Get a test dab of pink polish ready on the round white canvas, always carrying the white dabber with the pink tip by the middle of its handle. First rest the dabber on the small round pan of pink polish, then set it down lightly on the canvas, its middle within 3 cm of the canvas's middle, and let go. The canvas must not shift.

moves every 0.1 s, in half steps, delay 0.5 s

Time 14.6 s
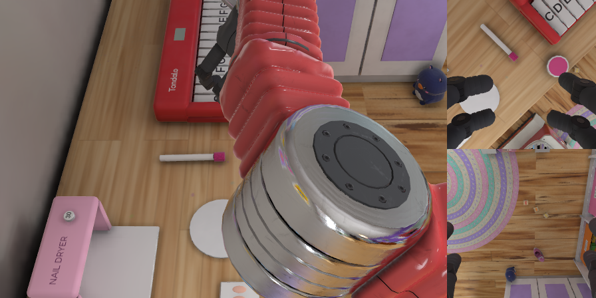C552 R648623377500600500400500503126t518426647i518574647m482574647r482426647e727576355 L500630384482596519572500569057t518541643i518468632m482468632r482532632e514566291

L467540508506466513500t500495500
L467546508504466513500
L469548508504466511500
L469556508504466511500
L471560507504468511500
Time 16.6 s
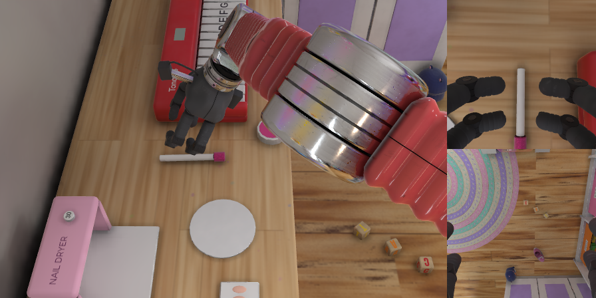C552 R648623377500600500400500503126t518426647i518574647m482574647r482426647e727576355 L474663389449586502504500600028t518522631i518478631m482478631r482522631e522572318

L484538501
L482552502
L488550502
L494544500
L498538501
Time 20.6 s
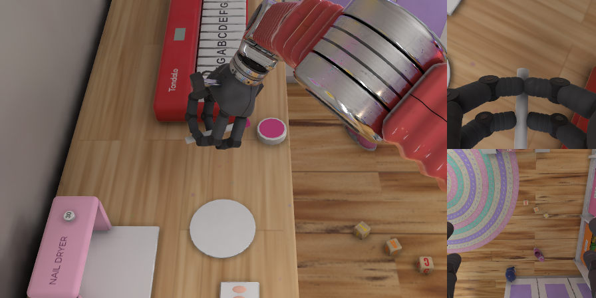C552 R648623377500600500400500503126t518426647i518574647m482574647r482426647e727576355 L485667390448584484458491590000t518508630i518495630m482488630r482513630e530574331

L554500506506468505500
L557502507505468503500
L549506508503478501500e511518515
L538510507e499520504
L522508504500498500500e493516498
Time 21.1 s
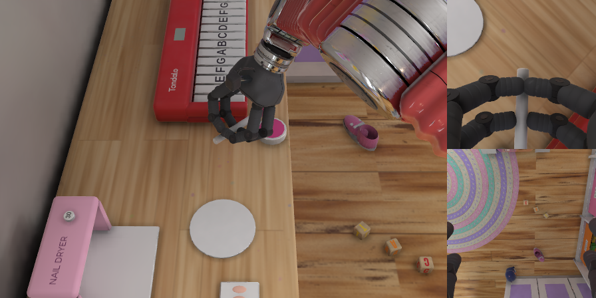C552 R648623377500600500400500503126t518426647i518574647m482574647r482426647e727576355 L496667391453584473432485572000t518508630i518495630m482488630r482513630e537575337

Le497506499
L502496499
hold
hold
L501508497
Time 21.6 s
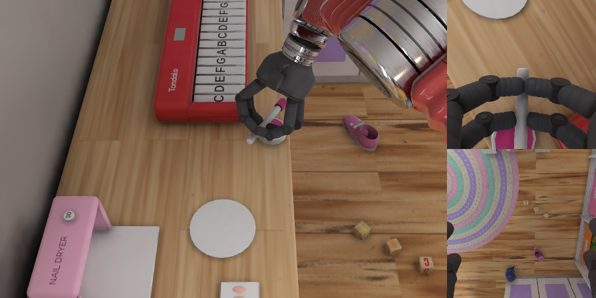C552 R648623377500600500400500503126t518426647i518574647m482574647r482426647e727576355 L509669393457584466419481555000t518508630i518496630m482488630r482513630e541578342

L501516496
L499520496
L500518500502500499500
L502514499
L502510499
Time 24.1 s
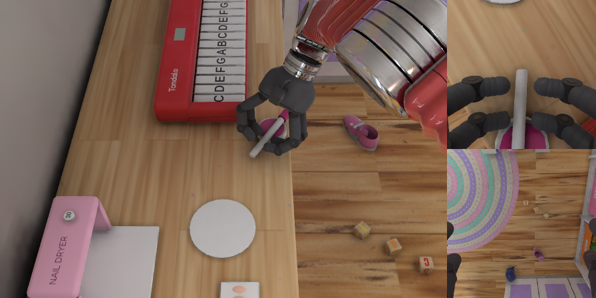C552 R648623377500600500400500503126t518426647i518574647m482574647r482426647e727576355 L510677392458584467419481555019t518518631i518482631m482482631r482518630e541582343

Lt500497500i500505500m500502500r500498500
Lt500497500i500505500m500500499r500501500
Lt500496500i500505500
Lt500496500
Lt500500499i500501499m500501499r500498499
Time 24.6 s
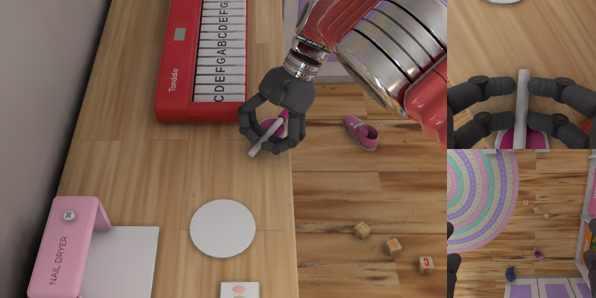C552 R648623377500600500400500503126t518426647i518574647m482574647r482426647e727576355 L510677392458584467419481555008t518512631i518488631m482487631r482513630e541582343

L502490499t500500498i500503497m500504498r500495498
L502476499
L496464487499502498500t500497498i500505497m500505498r500495497
L485458467497504497500t500498499i500503499m500504499r500496498
R501498497 L472464444494506495500
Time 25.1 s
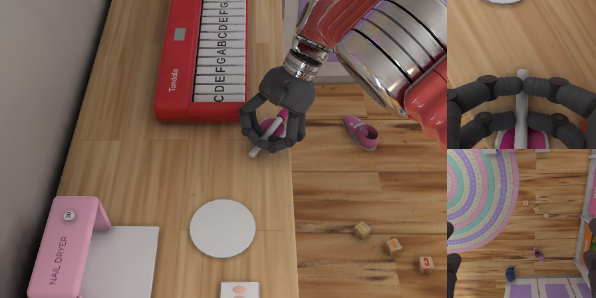C552 R648623377500600500400500503126t518426647i518574647m482574647r482426647e727576355 L510677392458584467419481555000t518507631i518494631m482488630r482513631e541582343

L460474425494510494500
L454484412493514492500e435480420
L450492407491514490500e435490412
L449496405491516490500
L450498409491516490500
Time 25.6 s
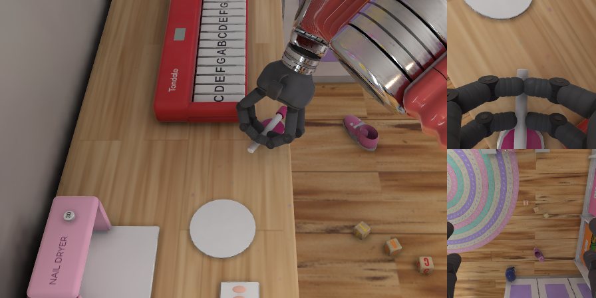C552 R648623377500600500400500503126t518426647i518574647m482574647r482426647e727576355 L508670389458584467419482556000t518508630i518495630m482489630r482512630e538576339

L456502413491512492500
L458506421492510494500
L468514437494508495500
L481524458
L491520478
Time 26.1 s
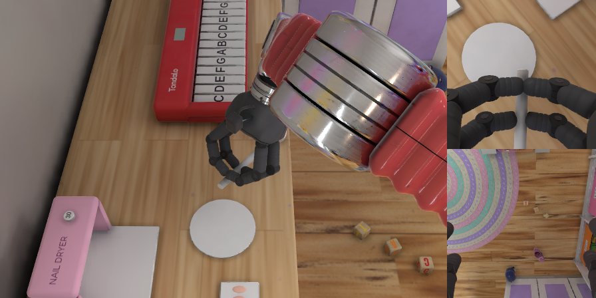C552 R648623377500600500400500503126t518426647i518574647m482574647r482426647e727576355 L495667366461586466426492567000t518508630i518495630m482489631r482512630e522571317

L498508492
hold
hold
L502506499
L502518499i500502499
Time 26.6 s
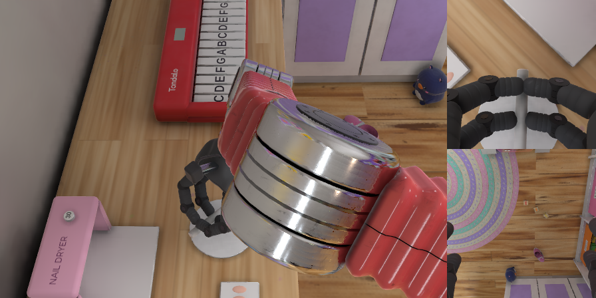C552 R648623377500600500400500503126t518426647i518574647m482574647r482426647e727576355 L485671347463586466432500573000t518508630i518495630m482489631r482512630e513573300

L500520500t500499500
L500516500
L503514501t500499499
L503512501
L502508499
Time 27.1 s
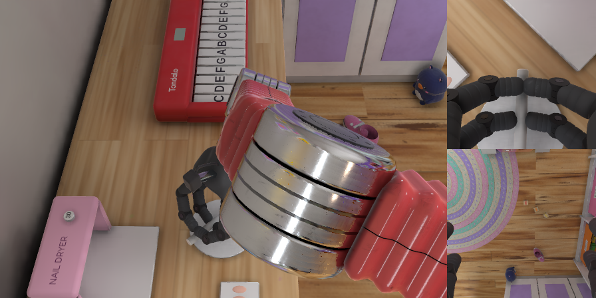C552 R648623377500600500400500503126t518426647i518574647m482574647r482426647e727576355 L485673346463586465432500573000t518508630i518495630m482489631r482512630e513574300

L502504499
hold
L503498501
hold
Li500503499
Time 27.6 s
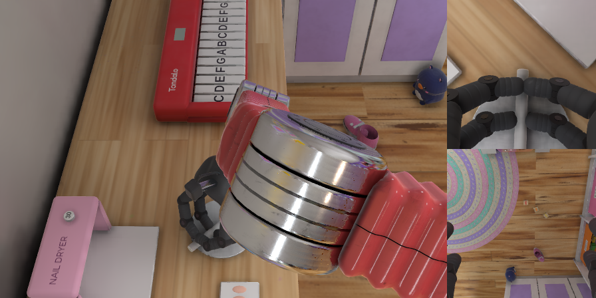C552 R648623377500600500400500503126t518426647i518574647m482574647r482426647e727576355 L485678346463586465432500573000t518508630i518495630m482489631r482512630e513577302

Li500502499r500497499
Lt500502500i500498500m500500499r500500499
Lt500509502i500489501m500494500r500506500
Lt500513501i500484500m500490500r500509500
Lt500511501i500486500m500491500r500509500
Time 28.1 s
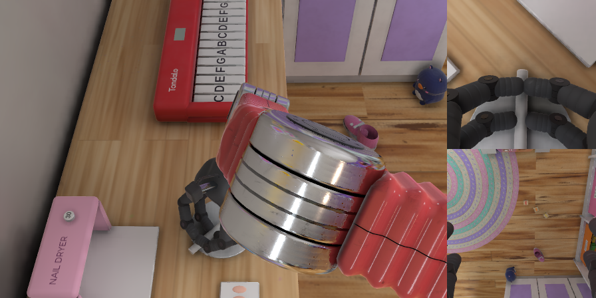C552 R648623377500600500400500503126t518426647i518574647m482574647r482426647e727576355 L485679346463586465432500573000t518508630i518495630m482489631r482512630e513578302

hold
Lt500502499
hold
hold
hold
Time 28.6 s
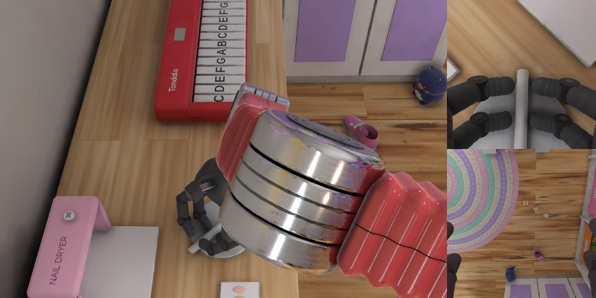C552 R648623377500600500400500503126t518426647i518574647m482574647r482426647e727576355 L485679346463586465432500573019t518518631i518484630m482482630r482518630e513578302

L502494499
L502480499
L503460501
L509438503
L519424509
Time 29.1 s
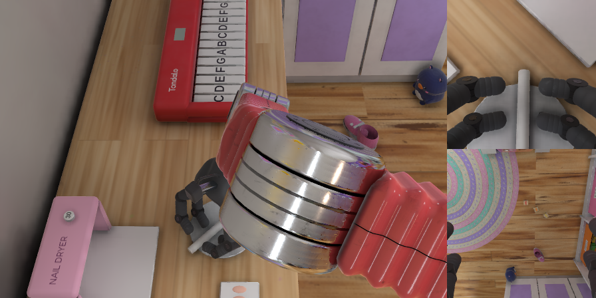C552 R648623377500600500400500503126t518426647i518574647m482574647r482426647e727576355 L485679346463586465432500573028t518522630i518478630m482478630r482522630e513578302

L532422515498500501500
L541428518
L541442518
L534456516
L519476509
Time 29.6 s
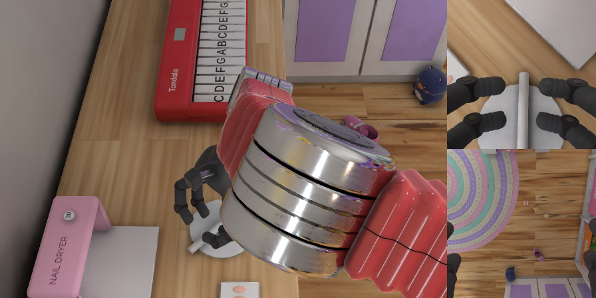C552 R648623377500600500400500503126t518426647i518574647m482574647r482426647e727576355 L486670346463586466432500573028t518522630i518478630m482478630r482522630e513574300

hold
hold
hold
hold
hold
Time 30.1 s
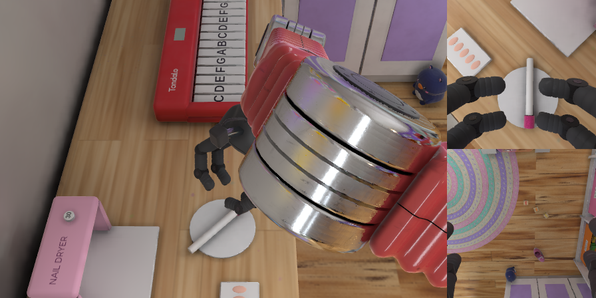C552 R648623377500600500400500503126t518426647i518574647m482574647r482426647e727576355 L495655351462586465432500573028t518522630i518478630m482478630r482522630e517564300

hold
hold
hold
hold
hold
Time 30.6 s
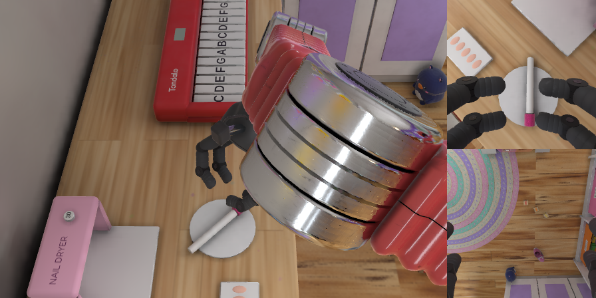C552 R648623377500600500400500503126t518426647i518574647m482574647r482426647e727576355 L495654351463586465432500573028t518522630i518478630m482478630r482522630e517564300

hold
hold
hold
hold
hold
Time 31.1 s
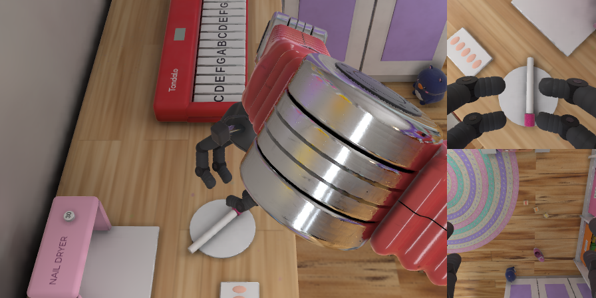C552 R648623377500600500400500503126t518426647i518574647m482574647r482426647e727576355 L495654351463586465432500573028t518522630i518478630m482478630r482522630e517564300

done
